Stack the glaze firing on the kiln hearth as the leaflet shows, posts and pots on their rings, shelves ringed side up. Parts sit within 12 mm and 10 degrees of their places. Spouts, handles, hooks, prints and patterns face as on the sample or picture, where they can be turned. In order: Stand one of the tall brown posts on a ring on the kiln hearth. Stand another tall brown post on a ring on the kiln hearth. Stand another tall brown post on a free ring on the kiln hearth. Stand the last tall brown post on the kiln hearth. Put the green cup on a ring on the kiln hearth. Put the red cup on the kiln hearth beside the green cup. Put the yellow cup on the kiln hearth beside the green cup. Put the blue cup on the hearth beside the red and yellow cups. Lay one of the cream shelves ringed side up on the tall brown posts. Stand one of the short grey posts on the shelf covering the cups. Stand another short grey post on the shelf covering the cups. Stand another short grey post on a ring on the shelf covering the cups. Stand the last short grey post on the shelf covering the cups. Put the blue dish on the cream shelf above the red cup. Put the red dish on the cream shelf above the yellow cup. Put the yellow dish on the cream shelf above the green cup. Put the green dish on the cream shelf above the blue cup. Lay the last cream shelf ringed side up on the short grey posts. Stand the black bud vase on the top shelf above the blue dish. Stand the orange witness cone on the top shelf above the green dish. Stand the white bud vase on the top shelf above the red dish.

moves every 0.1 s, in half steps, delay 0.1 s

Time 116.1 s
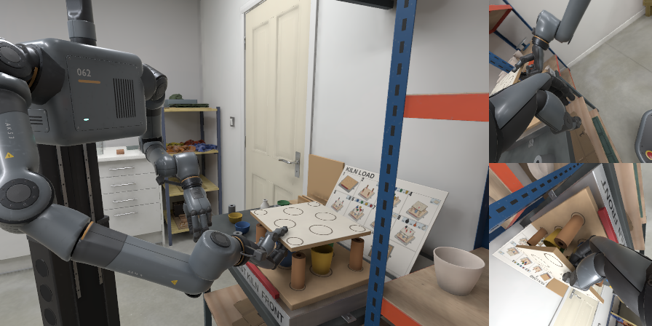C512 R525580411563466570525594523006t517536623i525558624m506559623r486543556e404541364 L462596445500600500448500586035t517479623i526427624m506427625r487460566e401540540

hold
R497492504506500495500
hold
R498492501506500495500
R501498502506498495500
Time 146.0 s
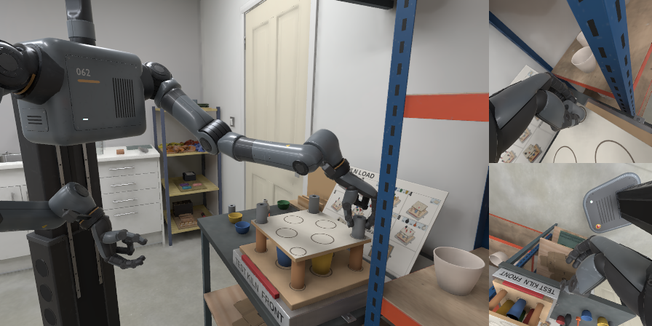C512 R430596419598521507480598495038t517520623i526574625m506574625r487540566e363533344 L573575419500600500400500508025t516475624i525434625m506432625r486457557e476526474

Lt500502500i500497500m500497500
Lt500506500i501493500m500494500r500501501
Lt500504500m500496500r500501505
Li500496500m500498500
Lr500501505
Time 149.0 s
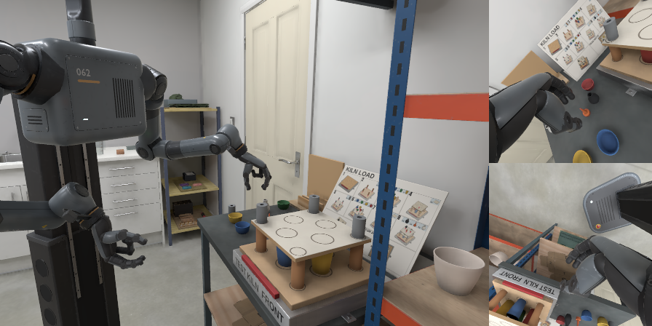C512 R431596419598521507480598495038t517520623i526574625m506574625r487540566e363533344 L506579512500600499401500484042t517482624i526424625m506423625r487460567e394540535

L440538582501492502500
L441542581502494499500
L440548579500494500500e441458502
L447554570500492500500e455468499
L459560557e471484490
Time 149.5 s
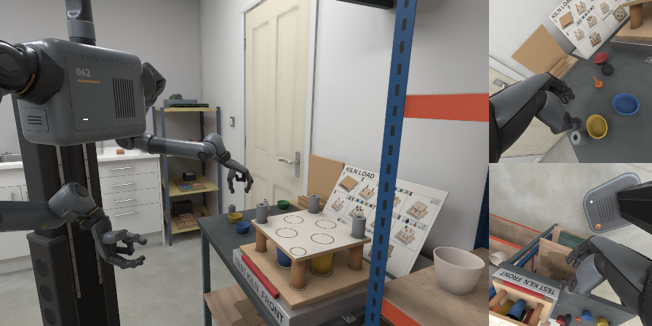C512 R430596419598521507480598495038t517520623i526574625m506574625r487540566e363533344 L489591534500600500403500477042t517482624i526424625m506423625r487460567e376530536

L472560540500496500500e486500485
L484554521501496502500e499510483
L493538508e503512488
L498516501502498499500e502506495
Le501502497
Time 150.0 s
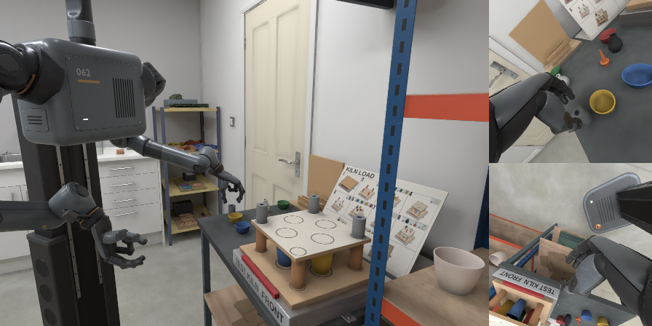C512 R431597419598521507480598495038t517520623i526574625m506574625r487540566e363533344 L484605542500600500403500474042t517482624i526424625m506423625r487460567e375531533

hold
hold
hold
L503514501
L501530502
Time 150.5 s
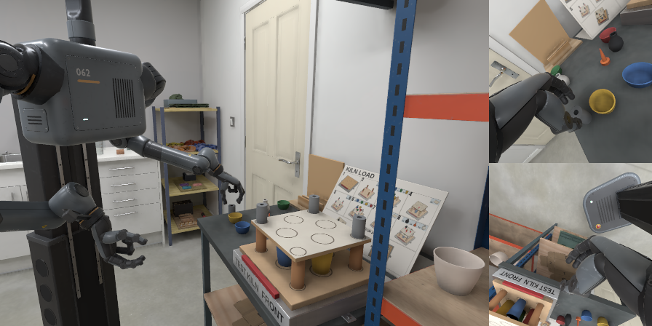C512 R430596419598521507480598495038t517520623i526574625m506574625r487540566e363533344 L484606542500600500404500474042t517482624i526424625m506423625r487460567e375531532

L500536500
L500532500t500495500i500503500m500503500
L500524500t500493500i499506500m500505500
L498516501m500505500
Lt500494500i499506500m500505500
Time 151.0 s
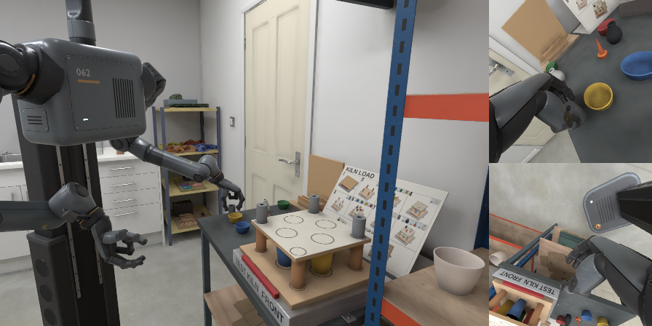C512 R431596419598521507480598495038t517520623i526574625m506574625r487540566e363533344 L484613542500600500404500474032t517477624i526429625m506428625r487460567e377534530

Lt500495500i499506500m500505500
Lt500495500i499506500m500505500
Lt500498500i499507500m500505500
Lt500496499i500502499m500501499
Lt500492498i500503499m500502499r500500499
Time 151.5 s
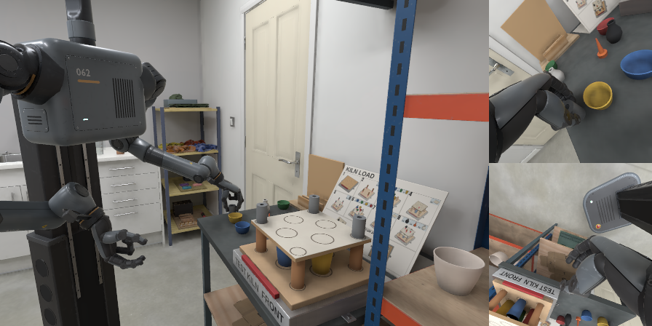C512 R431596419598521507480598495038t517520623i526574625m506574625r487540566e363533344 L484613542500600500404500474024t517475624i525434625m506433625r487460567e377534530

Lt501487496i500504498m500503498r500500497
hold
Lt501488497i499507498m500506498r500500497
Lr500500497
Lr500500497
